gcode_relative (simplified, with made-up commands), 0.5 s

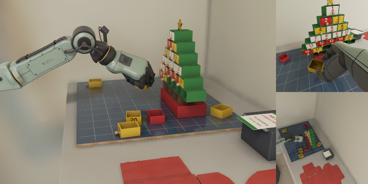R 694 5 81, 36 52 -77, 82 -57 0, 22, tips 19 27 148, 20 85 150, 9 52 77, -13 50 69. Base. Camera 461 -938 363, 22 93 -31, 97 -23 -1

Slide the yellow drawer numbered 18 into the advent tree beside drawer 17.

G91 G1 X-2.7 Y-22.7 Z8.2 A3.0 B-2.3 C-30.6 S7.7
